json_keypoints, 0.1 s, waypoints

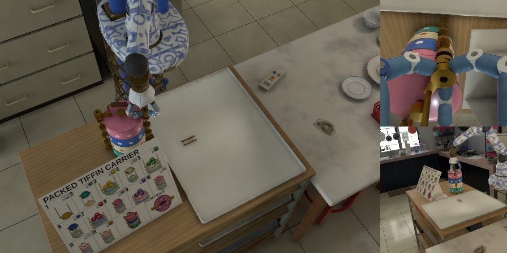R 489 -180 234, 0 0 -100, 89 -45 0, 20, tips 0 -18 131, 18 6 131, -14 11 131. Base. Camera 1308 -419 1419, -49 25 -84, 46 89 -1
{"arm": {"points": [489.1, -180.0, 353.9, 471.4, -170.6, 233.9, 507.2, -188.7, 233.9], "thumb": [0.0, -17.7, 131.2], "index": [17.6, 6.2, 130.8], "middle": [-14.3, 10.8, 130.9]}, "base": [0.0, 0.0, 0.000]}

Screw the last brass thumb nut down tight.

{"arm": {"points": [488.8, -180.1, 354.7, 478.0, -173.8, 234.7, 500.4, -185.4, 234.7], "thumb": [0.0, -4.8, 122.1], "index": [-2.6, 1.3, 117.7], "middle": [1.4, -2.6, 116.9]}, "base": [0.0, -0.2, 0.000]}
